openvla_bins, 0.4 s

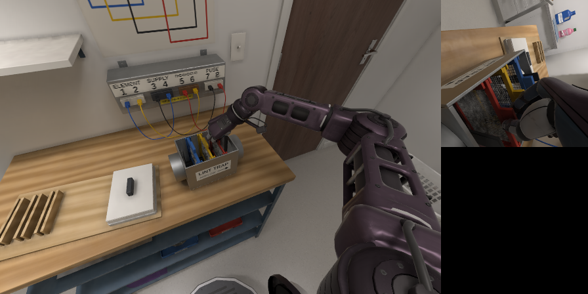R -11 -29 604, -16 29 95, -87 42 -27, 0, tips 14 34 104, 18 47 104, 4 46 103, -8 34 55, -18 33 50. Base. Camera 571, 0 -68 -73

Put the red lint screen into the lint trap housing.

128 128 129 128 128 128 0 127 116 133 128 132 129 128 131 130 128 128 128 128 128 128 128 128 128
